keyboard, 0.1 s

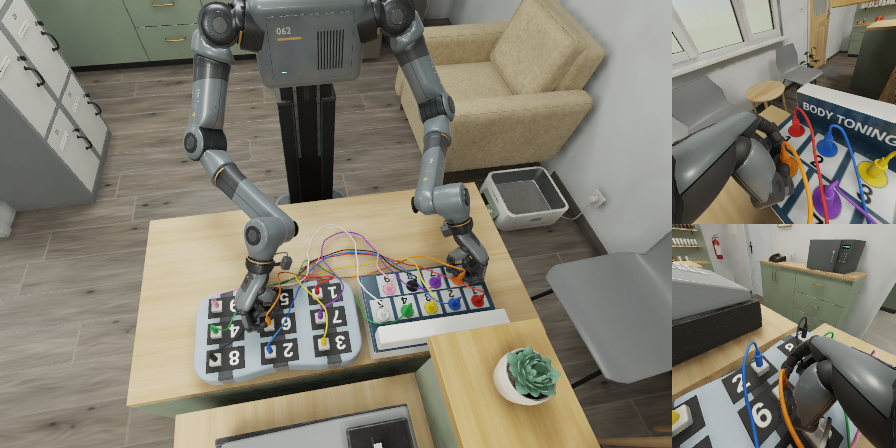R -139 857 271, 39 84 -37, -78 8 -63, 0, tips 15 34 107, 25 56 110, 6 45 63, -14 43 56. L 348 866 396, -22 89 -39, -93 -7 36, 1, tips 17 -33 107, 25 -56 109, 6 -45 63, -14 -43 56. Base. Camera 945, 2 84 54, 100 -3 0

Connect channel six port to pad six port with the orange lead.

R> x1 L> x1
